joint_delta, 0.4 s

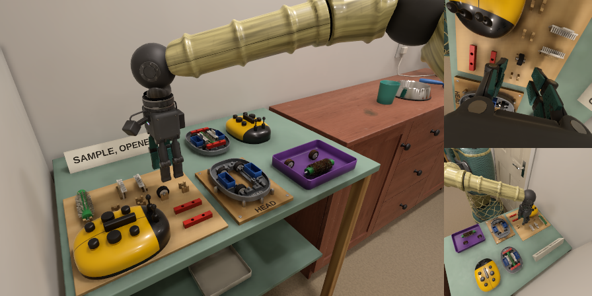R joints 126 26 55 88 -57 -76 -30, 811 -99 895, 0 0 -100, 98 -21 0, 50. Torso joints 411. Camera 336 173 1244, 63 -60 -49, -69 -72 -1

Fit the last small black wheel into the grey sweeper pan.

R498502498505497509502501
